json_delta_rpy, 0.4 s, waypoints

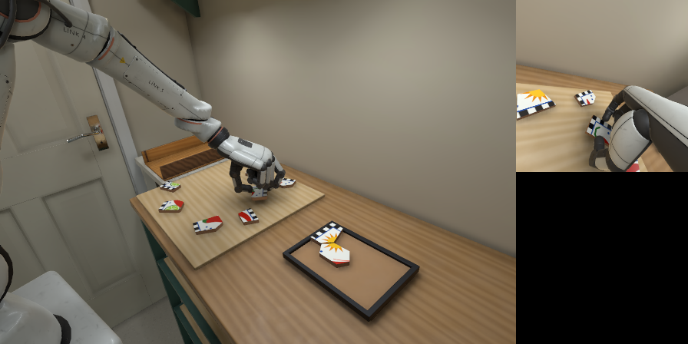R 672 -4 29, 3 -2 -100, 56 -83 3, 21, tips 24 37 155, 24 96 156, 9 62 91, -14 58 82, -30 58 74. Base. Camera 114 -495 455, 68 59 -44, 61 -78 -11

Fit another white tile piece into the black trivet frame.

{"arm": {"position": {"x": -24.9, "y": -94.7, "z": 24.3}, "rotation": {"roll": -0.3, "pitch": 0.2, "yaw": -11.9}, "grip": 0.05, "thumb": {"thumb_x": 0.7, "thumb_y": 4.8, "thumb_z": -1.5}, "index": {"index_x": 0.7, "index_y": -4.3, "index_z": -1.6}, "middle": {"middle_x": 0.0, "middle_y": 2.0, "middle_z": -2.0}, "ring": {"ring_x": 0.0, "ring_y": 2.0, "ring_z": -2.0}, "little": {"little_x": 0.4, "little_y": 0.3, "little_z": -1.1}}, "base": {"forward": -0.1, "left": -0.1, "turn_left": 0.0}}
